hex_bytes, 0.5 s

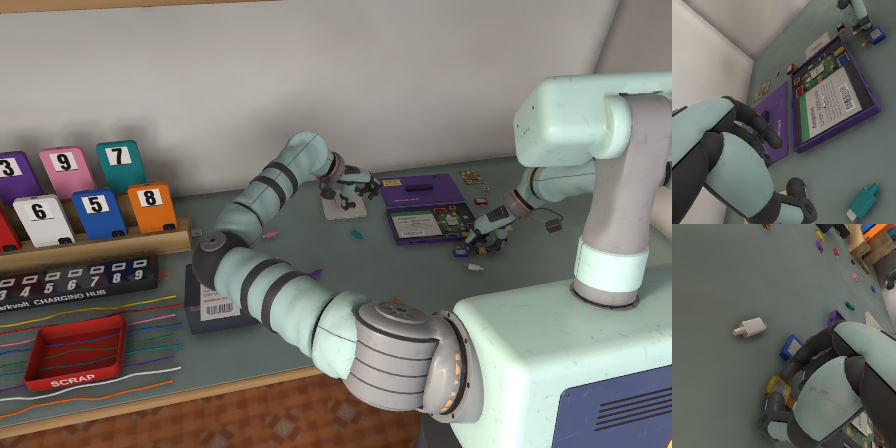R 324 682 742, 0 100 0, -100 0 -4, 6, tips 14 26 91, 15 52 92, 5 37 56. L 65 612 818, 16 98 8, -87 18 -46, 19, tips 14 -17 90, 14 -62 91, 6 -37 62. Base. Camera 683, 1 63 77, 100 -1 0

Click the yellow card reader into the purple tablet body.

7388566D97FF7FE78AFFF80880D8008097F380080080A7EC800800800800800800C37800800800800800800800800800800800800
